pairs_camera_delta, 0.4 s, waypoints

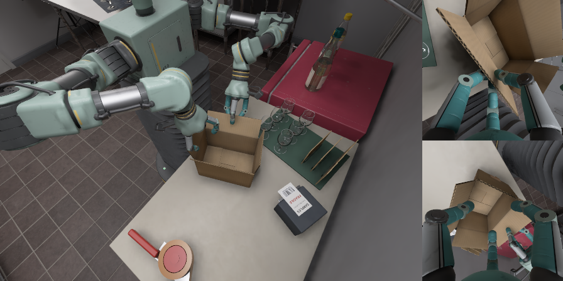R -36 -17 628, 20 40 90, 26 -90 34, 75, tips 0 -45 146, 39 22 147, -39 23 146. L 84 -78 734, -11 91 39, -27 35 -90, 0, tips 0 11 145, 6 -3 145, -5 -3 146. Base. Camera 754, -6 -55 -83

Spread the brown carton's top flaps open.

R: position x=+0 y=+0 z=+0 thumb thumb_x=+0 thumb_y=+0 thumb_z=+0 index index_x=+1 index_y=+0 index_z=+0 middle middle_x=+0 middle_y=+0 middle_z=+0 | L: position x=+0 y=+1 z=+1 rotation rx=+0.1 ry=+0.0 rz=+0.1 grip=+13 thumb thumb_x=+0 thumb_y=-17 thumb_z=-10 index index_x=-21 index_y=+12 index_z=-16 middle middle_x=+22 middle_y=+13 middle_z=-18 | base forward=+0 left=+0 turn_left=+0.0
